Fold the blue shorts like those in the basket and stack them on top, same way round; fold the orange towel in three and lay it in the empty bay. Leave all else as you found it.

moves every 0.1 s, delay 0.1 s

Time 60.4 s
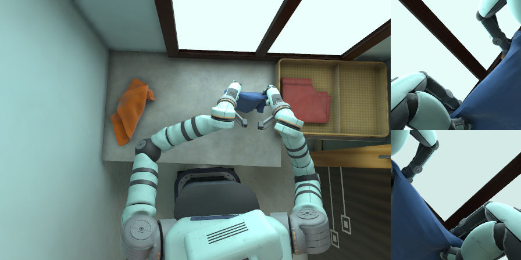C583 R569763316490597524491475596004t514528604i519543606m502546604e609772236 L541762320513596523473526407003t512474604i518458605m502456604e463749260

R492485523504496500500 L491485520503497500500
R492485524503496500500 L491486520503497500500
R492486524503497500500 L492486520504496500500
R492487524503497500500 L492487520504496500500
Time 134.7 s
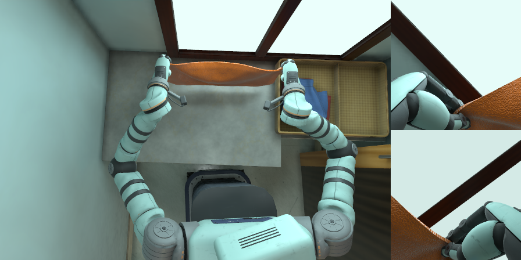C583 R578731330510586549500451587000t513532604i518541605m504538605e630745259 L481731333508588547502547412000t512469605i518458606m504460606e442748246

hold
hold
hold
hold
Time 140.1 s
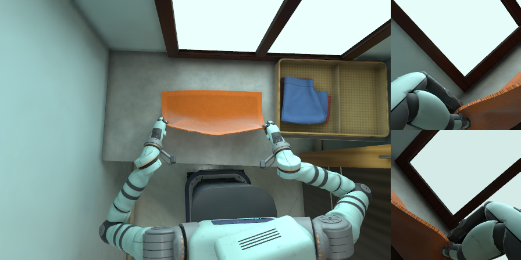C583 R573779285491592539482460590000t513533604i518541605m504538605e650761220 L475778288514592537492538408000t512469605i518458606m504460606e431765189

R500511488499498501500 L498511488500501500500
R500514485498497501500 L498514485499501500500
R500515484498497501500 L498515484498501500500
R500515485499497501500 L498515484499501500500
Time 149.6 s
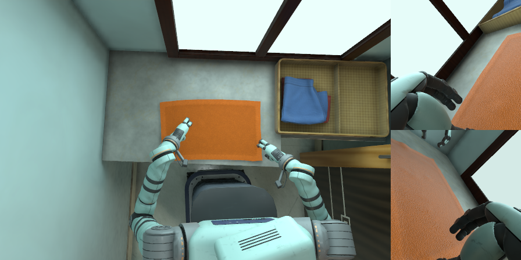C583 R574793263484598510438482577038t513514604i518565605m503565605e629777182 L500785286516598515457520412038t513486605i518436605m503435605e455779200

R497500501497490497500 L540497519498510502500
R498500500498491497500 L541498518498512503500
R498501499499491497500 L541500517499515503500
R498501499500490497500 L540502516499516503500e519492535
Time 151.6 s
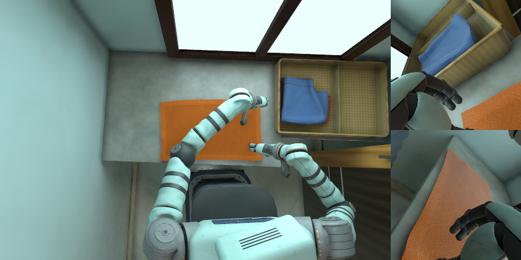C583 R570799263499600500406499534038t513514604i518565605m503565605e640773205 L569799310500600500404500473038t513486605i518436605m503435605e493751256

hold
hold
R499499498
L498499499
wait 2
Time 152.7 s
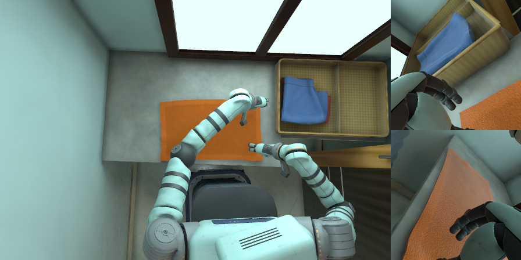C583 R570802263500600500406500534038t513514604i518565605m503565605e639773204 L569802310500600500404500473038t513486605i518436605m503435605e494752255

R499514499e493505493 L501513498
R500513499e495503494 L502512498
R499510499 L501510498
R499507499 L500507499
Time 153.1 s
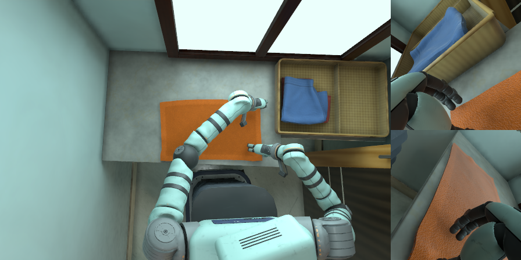C583 R570808263500600500406500534038t513514604i518565605m503565605e637775201 L570808310500600500404500473038t513486605i518436605m503435605e497753254

R499503499 L500503499e501497502
hold
Lm500500501
hold
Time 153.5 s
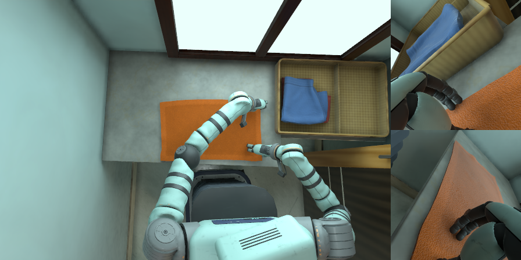C583 R570809263500600500406500534038t513514604i518565605m503565605e637775200 L570809310500600500404500473038t513486604i518436605m503435605e497752254

hold
Lt500499499
R500500499 L499500499
hold
Ri500500501
R499501500t500500501 L499500499
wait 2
R500501499 Lt500500501
hold
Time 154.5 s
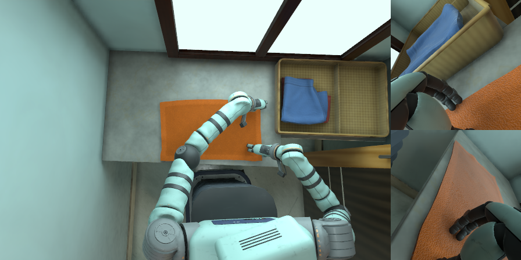C583 R570809263500600500406500534037t513514605i518564606m503565605e637775200 L570809310501600500404501473037t513486605i518436605m503435605e497752254

Rm501501501 L499500499
Rt500499500 Li500499500
Lm501500500
Rt500504499i500496499m500497500 Lt500497500i500502500m500503500
R499501500t500506500i500494500m500495500 L498501499t500495500i500505500m500505500
R498501500m499495500 Lt500494500m500505500
R498501500t500505500i500495500m500495500 L497500498t500494500i500505500m500505500
R498501500t500506500i500494500m500495500 L497500498t500494500i500505500m500505500
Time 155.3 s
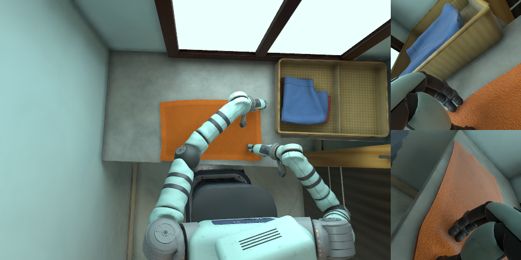C583 R570809263500600500406500534029t513518605i518560606m503560605e636775201 L570809309500600500404500473029t513482605i518440605m504440605e496752254

R498501500t500506500i500494500m500495500 L497500499t500494499i500505500m500505500
R498501500t500506500i500494500m500495500 L497500499t500494499i500505500m500505500
R497501500t500506500i500493500m500495500 L497500499i500505500m500505500
R497500500t500506499i500493499m500495500 L497500499t500496500i500505500m500505500
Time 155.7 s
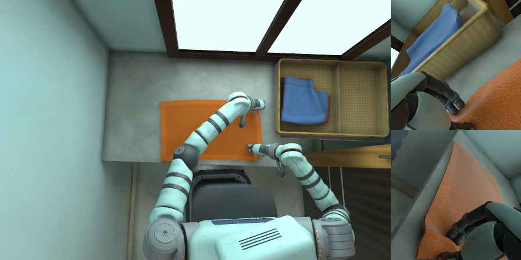C583 R569809263500600500406500534017t512524605i518554606m504554605e636775201 L569809309500600500404500473018t513476604i518446605m504446605e495753254

R498500500t500507499i500493499m500495500 L497500499i500505500m500505500
R498501500t500506500i500493500m500495500 L497500499t500496500i500505500m500504500
R497500500i500494500m500495500 L497500498t499496500i500505500m500504500
Rt501506500i500493499m500495500 L497500498t499495500i500505500m500504500
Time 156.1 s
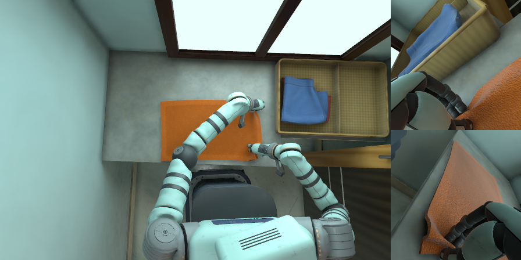C583 R568809264500600500406500534006t512529605i518547606m504548605e635776202 L568809309500600500404500472009t514473605i518451605m504452605e494753254

R498501500t501507499i500492498m500494500 L497501499t499495500i500506500m500505500
R497502500t501504499m500494500 L497501499t499494500i500507499m500505500
Ri499497499m500493499 L497501499t499498499i500508498m500505500
Rt501513496i499493497m500497498 Lm500506500
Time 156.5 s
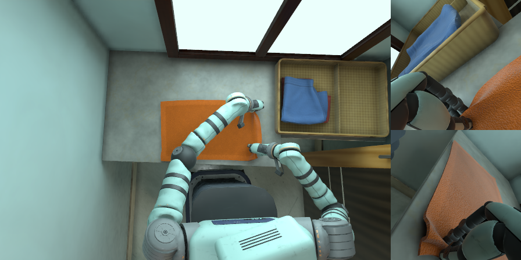C583 R567809264500600500406500534004t512526606i518543606m503543606e635776203 L568809308501600500404501473003t513472606i518456606m503456606e494754254

R500501499t503527490i498485493m501493495 L498501500m500507499
Rt505538482i497478489m501490494 Lt501482495i498509496m500504497
Rt506541478i497476486m501488492 Lt503469488i497516492m501507495
R499501499m501487493 Lt504461480i497522488m501510493
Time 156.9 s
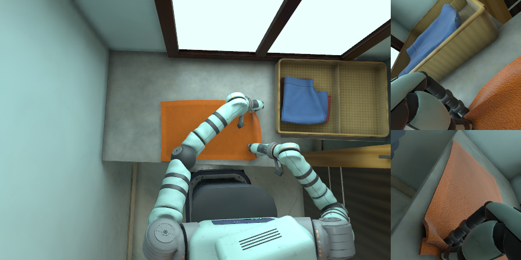C583 R567809264500600500406500534001t511529606i517542605m503544606e635776202 L568809309500600500404500473001t513472605i518458605m503458606e494754254

Li497523487
Lt504463480
hold
hold
R499498499499500499500 L499497499
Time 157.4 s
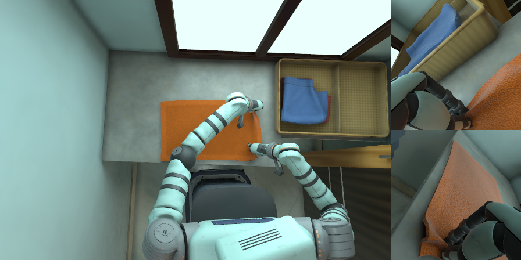C583 R567809264500600500406500534001t511530605i518542606m502544606e635776202 L567809309500600500404500473000t514470605i518458606m505457606e494754254

R499494500 L499493499501500499500
R498489500500499499500 L498489499501501497500i497524486
R497485499500498498500 L496485499501502495500
R495483498499497498500 L494482499502502495500
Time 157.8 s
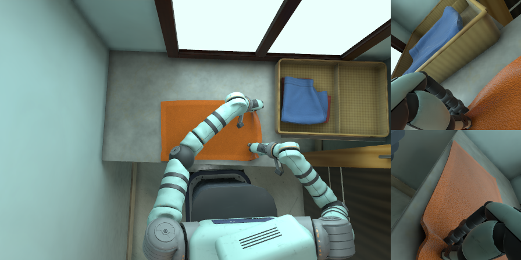C583 R567806264502600500406502533001t511530605i518542605m502544606e636775206 L567806309503600501404503473000t514470605i518457606m505457606e490755254

R493482499499497498500 L493481499502502495500
R491482499499497498500 L491482499501502494500m500513492
R490482499499497498500 L489483499501503494500
R488483500499497498500e493499519 L487483500501503494500
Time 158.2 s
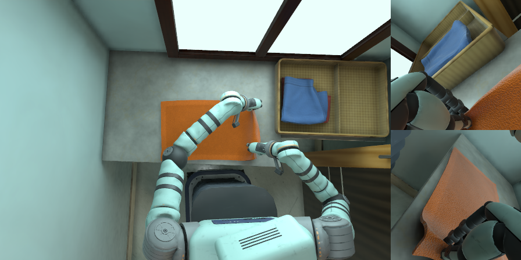C583 R564799264505600498404505528001t511530605i518542605m502544606e636774214 L564799309511599503403512477000t514469605i518457606m503457606e483756253

R486484500499497498500e490500520 L486484500501502494500
R484485499500497498500 L484486499501502494500m502512493
R483487499500497498500 L483487499501503494500
R482489500499497498500 L482488500501503494500
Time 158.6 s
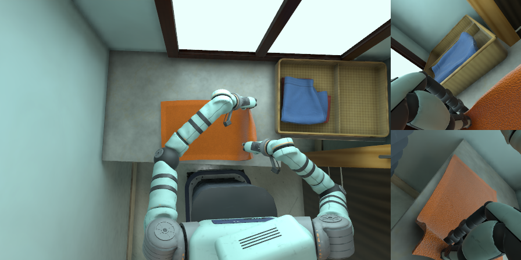C583 R558792264508600498403508524001t511530605i518542605m502544606e631773223 L558792309520598504404521481000t514469605i518457606m503458605e476757252

R482490500499497498500 L481490500501502493500
R481491500499497499500 L481492500501502493500
R480493499500497499500 L480494500501503494500
R480496499500497498500 L480496500501503494500
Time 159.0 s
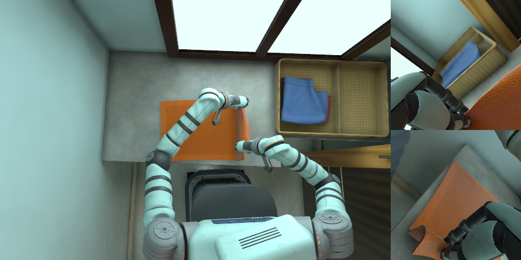C583 R550789264511599497403511519001t512530605i518542605m502544606e625772232 L550789309530595505406530485000t514469605i518456606m503458606e469759249

R481497500500497498500e481500514 L480498500501502494500
R481499500499497498500e480500511 L480499500501502494500
R481501499499497498500 L480501500501503494500
R481503499500497498500 L481503500501503494500
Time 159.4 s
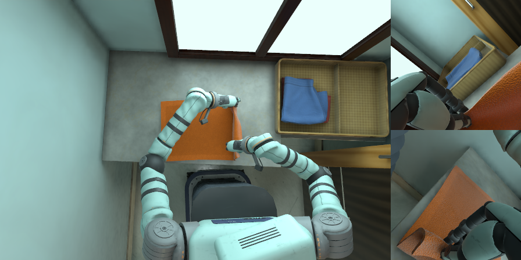C583 R540789265515599497402515514001t512530606i518542605m502543606e617771237 L541788310540592505409540490000t514468605i518456606m503458606e464761246

R482505499500497498500 L482505500500502494500
R483506499500497498500 L483506500500502494500
R484507499500496499500 L484508500500502494500
R486509499500497499500 L485510500501503494500
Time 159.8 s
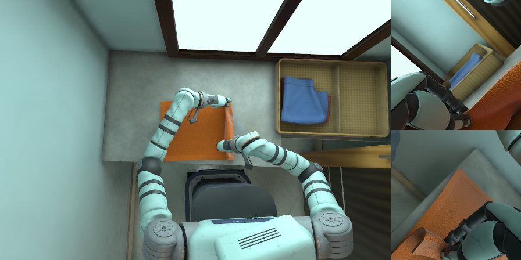C583 R533792265518598498402518509001t512529606i518542605m502543606e610771240 L533792310548587504413549492000t514468605i518456606m503457606e462763243

R488511499500497498500 L487511500501503494500
R489511499500497498500 L489512500500502495500
R490512499500497498500 L490513500500502495500
R492513499500497498500 L492513500501502494500
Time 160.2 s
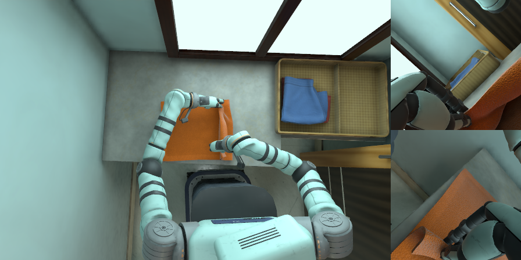C583 R528798265522598498403522505000t512530606i518542605m502543606e605772241 L528797310556583502417556496000t514468605i518456606m503457606e464764242

R495513499500497499500 L494513499501502495500
R497512498500497499500e500498504 L496512500500502496500
R499510499e502496507 L498510500500502496500
R500507499500499499500 L499507500500501497500
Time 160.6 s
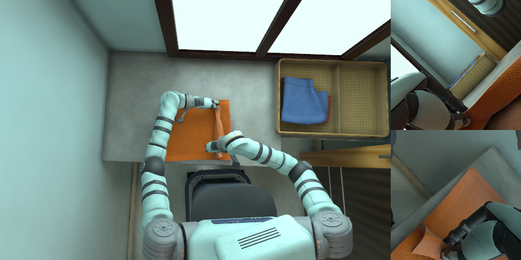C583 R526803265524597499403524501000t512529606i518542605m502543606e604771242 L526803310563578501422563499000t514468605i518456606m503457606e467764244

R500505499500499499500 L500504499500501498500
hold
hold
hold
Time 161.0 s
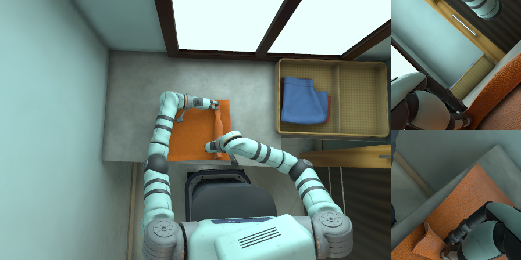C583 R526805265525597500403525500000t512529606i518542605m502543606e604771242 L526805310564577500423564500000t514468605i518456606m503457606e469763245

hold
R498496499500499501500 L499496499
R495494499501499501500 L498494499
R494494499e497496506 L497494499
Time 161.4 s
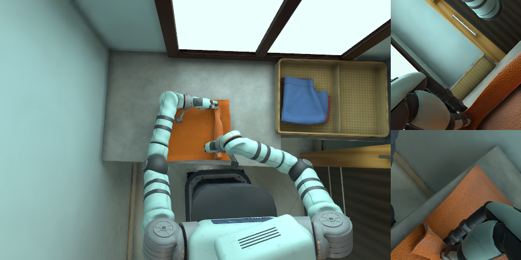C583 R525804265524597500403524499000t512529606i518542605m502543606e603771242 L525804310564577500423564500000t514468605i518456606m503457606e468763245

R495495499e498494509 L497495499
R497496499e500493509 L499495499
R498497499e501494508
Re501496505 L500498499
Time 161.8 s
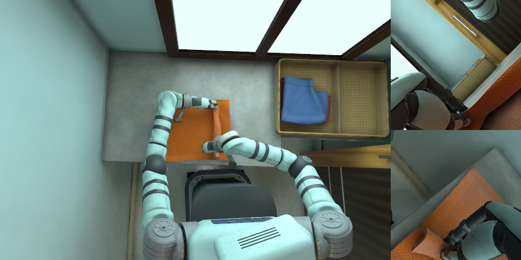C583 R523803265524597501403524499000t512530606i518542605m502543606e603768246 L525802310564577500423564500000t514468605i518456606m503457606e467763245

hold
hold
hold
Rt505534483i498480490m502492495 L501497499t503470484i497522489m501509494
R501498499499501501500t502512495i500501499m501507499 L501497498501499502500t500492496i499501498m500492499
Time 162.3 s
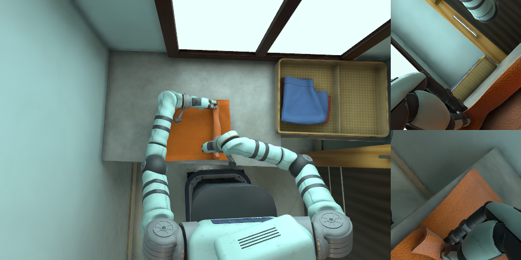C583 R523803265524597501403524499001t512529606i518542605m502543606e603768246 L524802310564577500423564500000t514468605i518456606m502458606e467763245

R500498499499501502500t501484500i500525502m500524501 L500498498501499505500t499519501i500476501m501473501
R500499499500502502500t501473499i500531500m501527500 L500498499500499507500t499530500i500467499m502470500
R499499499501502503500t500470500i499525499m501521500 L499498499500499509500t499531500i500473498m502480500
R499499499501502504500t500483499i500514498m501513499 L499498499500499511500t499517499i500488498m501489499
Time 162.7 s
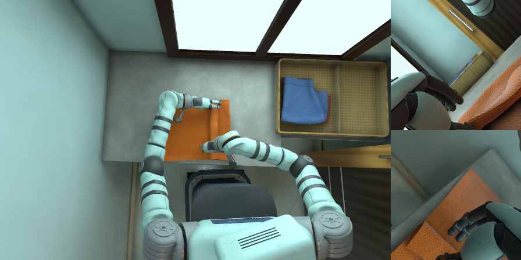C583 R522803265521598500402521502049t513508605i518570606m503570606e604769245 L524802310556583502417556499051t513492605i518427606m503429606e464764243

R499499499500503505500t500494499 L500498499500499513500t500506499
R499499500500503505500 L499498499500499515500
R499499500500503505500m500501500 L499498499500498516500
R498499499501503506500 L499498499499498515500
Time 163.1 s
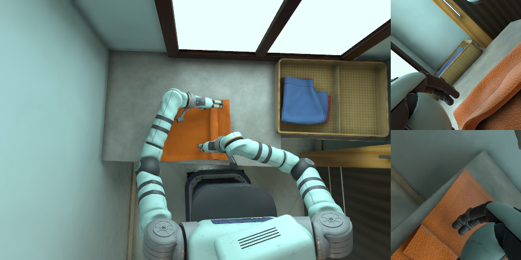C583 R521803265513599499401514506060t513503604i518576605m503576605e606770242 L523803310536593502407536496060t513497604i518424605m503425605e460762244

R498499499501503506500 L499498499499498515500
R499499499501503505500 L499498499499499515500
R499499499500503505500 L500498500499499514500
R499499499500502505500 L500499500499499512500
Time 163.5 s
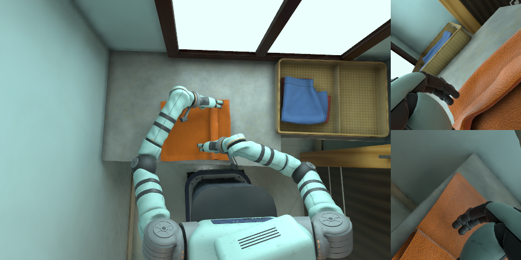C583 R520803265505600499401505511061t513502604i518576605m503576605e607772239 L522803310515599501401515494060t513497604i518424605m503425605e458758247

R499499499501502504500 L500499499500499510500
R499499499501502503500t500501500 L500498499500499508500
L500498499500499506500
R500499499500501501500 L500498499500500504500
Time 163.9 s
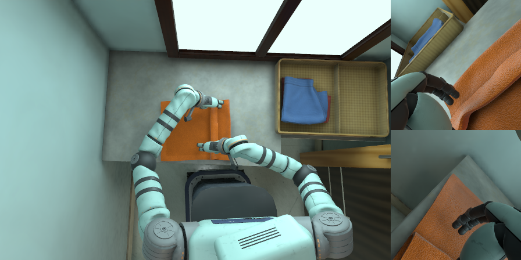C583 R520803265501600500401501513060t513503604i518576605m503576605e608774237 L521803310501600501400501492060t513497604i518424605m503425605e459755249

hold
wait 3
L501499498
hold
hold
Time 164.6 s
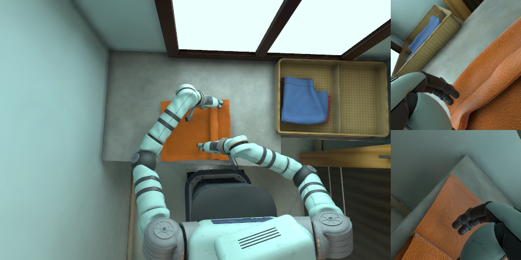C583 R520803265500600500401500514060t513503604i518576605m503576605e608774236 L521803310501600501400501493060t513497604i518424605m503425605e459755250

hold
R503499501 L503498497500500501500
R506499503501500501500 L505499495499500502500
R508500504501499503500 L507500493499500502500
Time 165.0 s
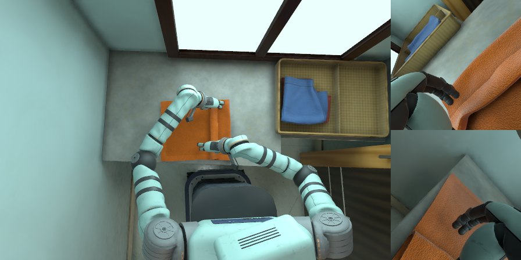C583 R521803266500600500401500514060t513503604i518576605m503576605e610774236 L522803309499600500400499493060t513497604i518424605m503425605e459755250

R510501504501499503500 L508502493500500503500
R509504503500500503500 L506506495500500503500
R506507502500500503500 L504508496499500502500
R500507501 L498506498
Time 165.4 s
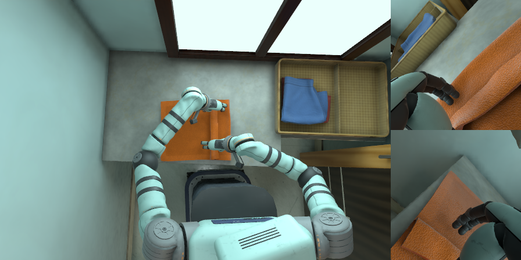C583 R524806267495600500401495513060t513503604i518576605m503576605e614774234 L525806307495600499400495493060t513497604i518424605m503425605e461756250

R495504500 L492502499500500501500
R490501499 L489499500
R488499499 L488499500
R487499500 L487499499
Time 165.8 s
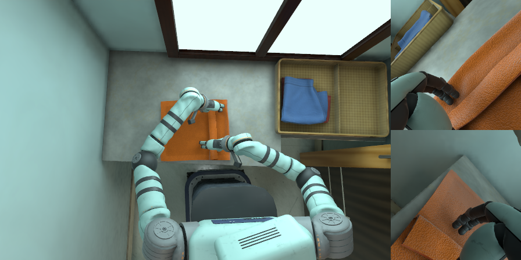C583 R520807268495600501401495513060t513503604i518576605m503576605e611774235 L520807307495600499400494493060t513497604i518424605m503424605e459756249

R487499500 L487498499
R487498499e486501501 L488498500
R487498499 L488499500
R487499499 L487499499
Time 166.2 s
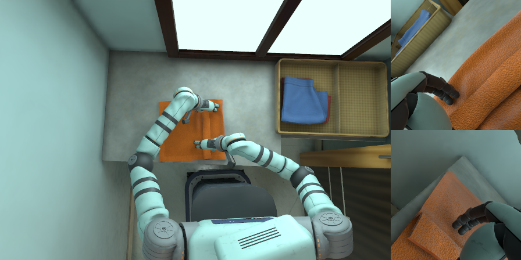C583 R514807268495600500401495513060t513503604i518576605m503576605e605775235 L515807307495600499400495493060t513497604i518424605m503424605e455756248

R487499500e491496509 L487498499
R487498500e493494512 L488498500
R488498500e493494510 L488499500
R491498499e493496506 L490499499
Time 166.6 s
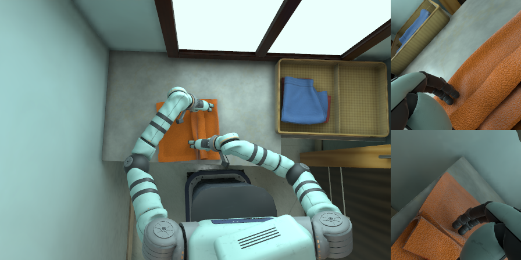C583 R509807268495600501401495513060t513503604i518576605m503576605e601773239 L509807308495600499400495493060t513497604i518424605m503424605e452755246

R493498499 L494498499
L497498499
hold
hold
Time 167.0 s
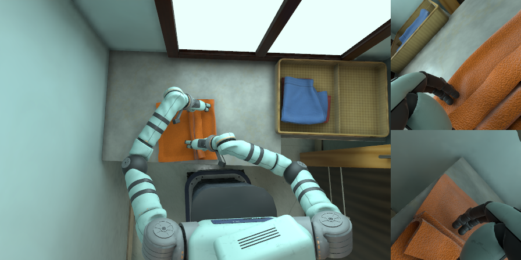C583 R507807268495600501401495513060t513503604i518576605m503576605e599772240 L507807308495600499400495493060t513497604i518424605m503424605e451755246

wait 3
R501499499
hold
hold
R503499499 L503499499
R506499499 L506499499
R509499499e508499503 L509499499501500500500
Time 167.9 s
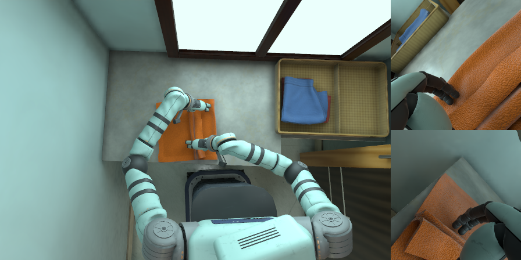C583 R508807268495600501401495513060t513503604i518576605m503576605e601772240 L508807308495600499400495493060t513497604i518424605m503424605e452755246

R511499499500501500500e511497505 L512499499
R511499499 L513499499
R511499500 L512499499
R511499499t500499500 L512499499
